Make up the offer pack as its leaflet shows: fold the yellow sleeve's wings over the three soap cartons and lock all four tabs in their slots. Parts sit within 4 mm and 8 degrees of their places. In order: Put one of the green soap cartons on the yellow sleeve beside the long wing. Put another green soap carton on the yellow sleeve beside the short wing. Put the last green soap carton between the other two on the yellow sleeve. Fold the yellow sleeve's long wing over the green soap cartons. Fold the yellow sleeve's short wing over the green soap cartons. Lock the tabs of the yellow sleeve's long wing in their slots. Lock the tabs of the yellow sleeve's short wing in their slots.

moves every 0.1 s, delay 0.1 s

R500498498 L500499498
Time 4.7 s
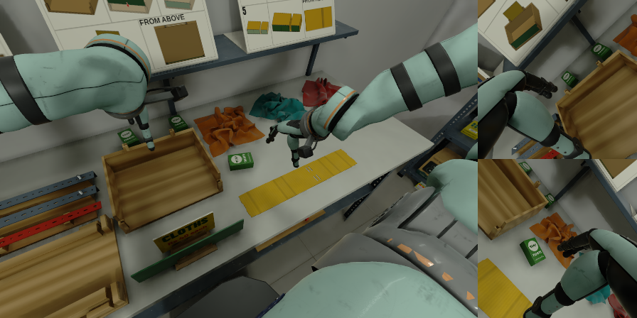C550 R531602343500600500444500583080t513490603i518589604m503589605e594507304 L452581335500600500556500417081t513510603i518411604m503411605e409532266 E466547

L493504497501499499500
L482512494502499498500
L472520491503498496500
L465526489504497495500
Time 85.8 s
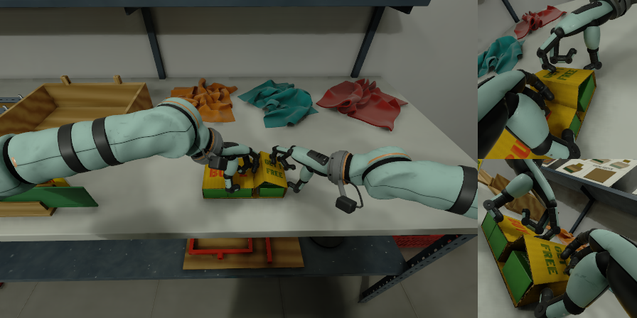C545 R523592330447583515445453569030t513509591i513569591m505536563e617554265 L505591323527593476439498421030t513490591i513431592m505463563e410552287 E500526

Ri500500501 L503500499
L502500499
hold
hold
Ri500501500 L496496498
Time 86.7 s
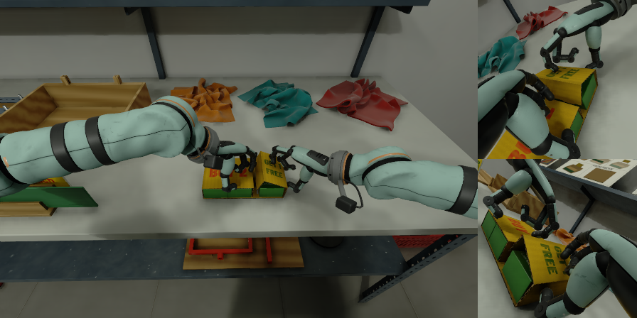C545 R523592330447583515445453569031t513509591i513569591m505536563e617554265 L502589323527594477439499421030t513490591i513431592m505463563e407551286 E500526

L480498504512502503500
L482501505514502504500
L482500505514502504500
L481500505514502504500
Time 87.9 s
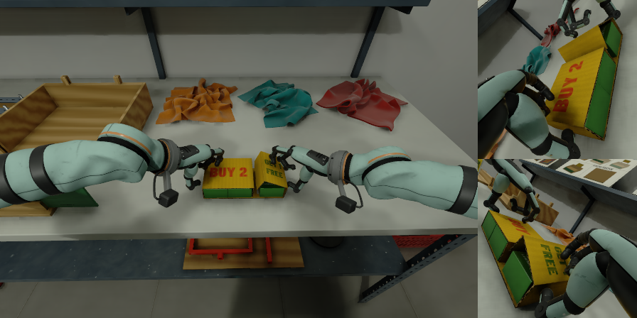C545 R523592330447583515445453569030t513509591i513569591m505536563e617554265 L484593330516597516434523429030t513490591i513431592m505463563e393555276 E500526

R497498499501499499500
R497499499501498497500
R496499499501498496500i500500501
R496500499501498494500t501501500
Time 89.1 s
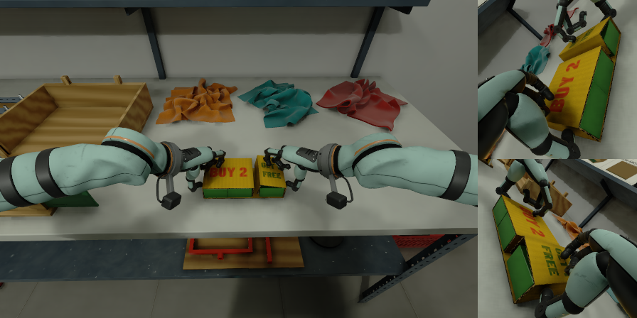C545 R522593330465593515434464566030t512510591i513569591m505536563e614550269 L485594330517597517434524429030t513490591i513431591m505463563e394556277 E500526

R499499499500500499500
hold
Rt501500499
hold
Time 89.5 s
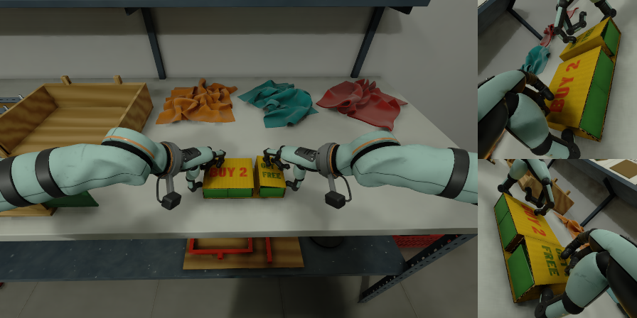C545 R522593330467593515433466565030t512510591i513569591m505536563e613549270 L485594330517597517434524429030t513490591i513431591m505463563e394556277 E500526

R499499499500501498500i500499500
R498499498500503496500
R498499498500503495500i500499501
R498500499499503495500t502500500
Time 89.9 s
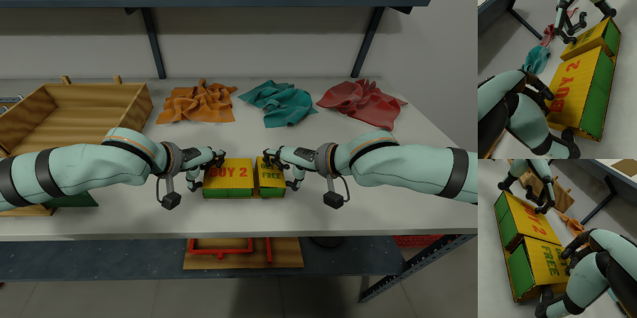C545 R522594330470594515433468567030t512510591i513569591m505536563e613549270 L485594330517597517434523429030t513490591i513431591m505463563e394556277 E500526

R499500499499503495500
R499500498500502495500 Li500500501
R499499499500502496500t502499500
R499499499
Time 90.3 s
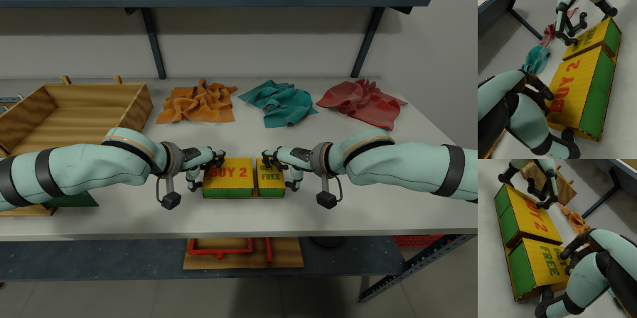C545 R522594330478596516433473569030t513510591i513569592m505536563e611548272 L485594330517597517434524429030t513490591i513431591m505463563e394556277 E500526

R499500499500501499500
R499500499500501499500
R499500499500501497500
R499500499500502496500i499501500
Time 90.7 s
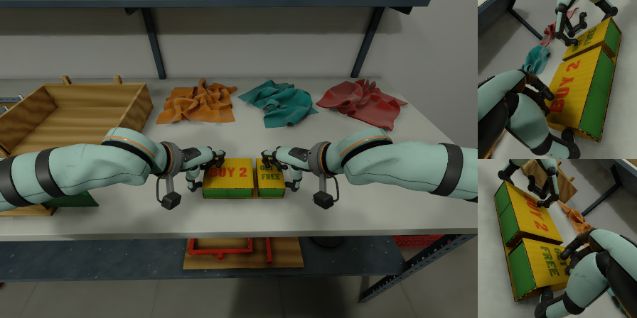C545 R521594330480597516434475570030t513509591i513569592m505536563e611548272 L485594330517597517434524429030t513490591i513431591m505463563e394556277 E500526

R499501498500502496500t502500499
R500501498500502496500
R500501499500502497500
Rt502500499 Li500499502
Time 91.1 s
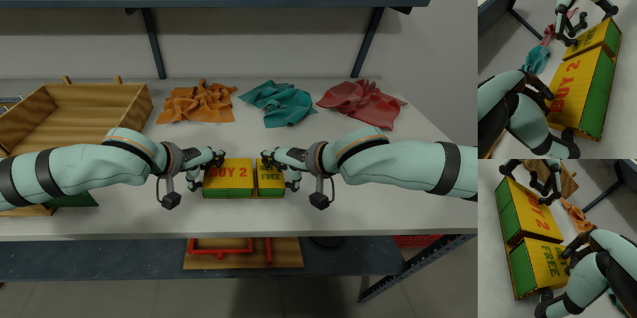C545 R522594330486597517434478572031t513509591i513570591m505536563e610547274 L485594330517597517434524429030t513490591i513431591m505463563e394556277 E500526

R499501500499500499500
Ri500499501 Li500500501
hold
R500500500t502498501i500502504 L500500499t500503502i500495504
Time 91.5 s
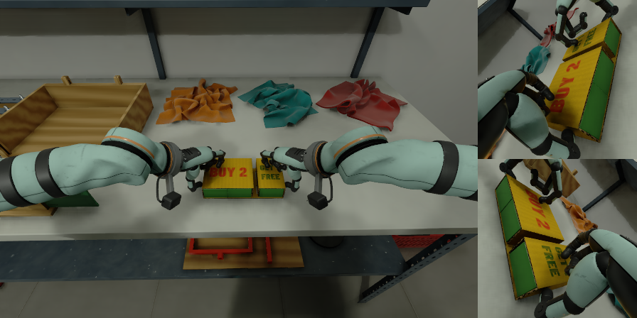C545 R522594330487598517434479572031t513509591i513570591m505536563e609547274 L485594330517597517434524429030t513490591i513431592m505463563e394556277 E500526

R503495499t505491508i500509512 L497495499t501509509i501488511
R507488499t503486513i500517513 L493488499t500512513i501482512
R512481500t499483510i502514508 L488480499t499515510i502489508
R516473500i501507502 L484472499t502511504i501495502
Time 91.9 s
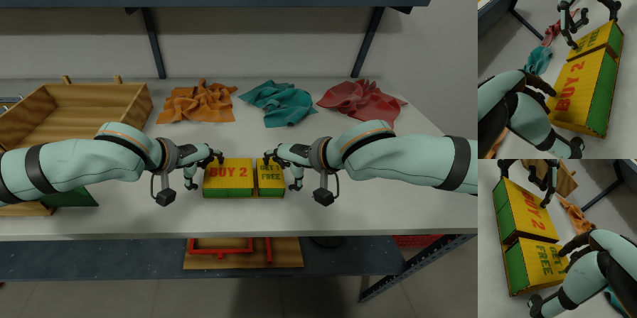C545 R524591330487598516434479572049t517498602i512584604m505536563e610545273 L483591330517597516434523429049t513501602i513414604m505463563e393554276 E500526

R521467498t497495500i500503500 L479466498t500506500i500498500
R525465498t498498500 L474465498t500503499i499498499
R526467499 L473467498
R524472500 L476471499
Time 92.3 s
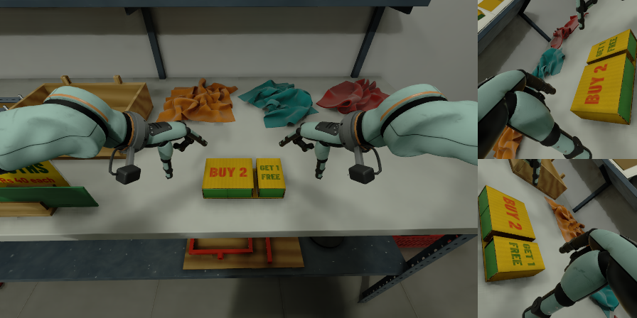C545 R534577330487598517434479572060t513489603i513589604m505536563e616537266 L473577330516597517434523429059t513509604i513412604m505463563e386545270 E500526

R518479500 L482480500
R512487500 L489487500500500500500
R506494500 L494493499
R502497499 L498497499
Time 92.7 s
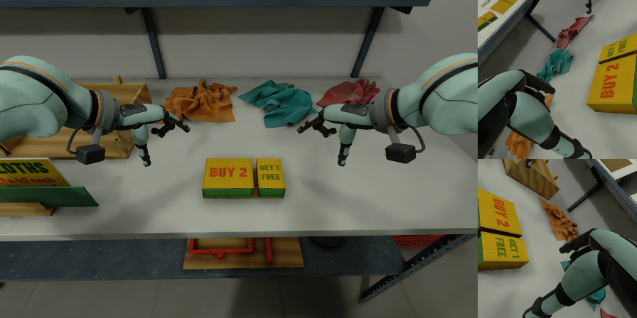C545 R540570330487598516434479572061t513489603i513589604m505536563e619533260 L466570330517597516434523429061t513510603i513411604m505463563e382540265 E500526

hold
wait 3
R500499500
R501499500
hold
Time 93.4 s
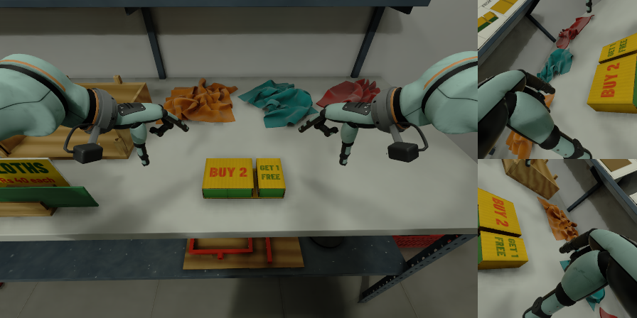C545 R541569330487598516434479572061t513489603i513589604m505536563e619533260 L466569330516597516434523429061t513510603i513411604m505463563e382540264 E500526

hold
hold
hold
hold
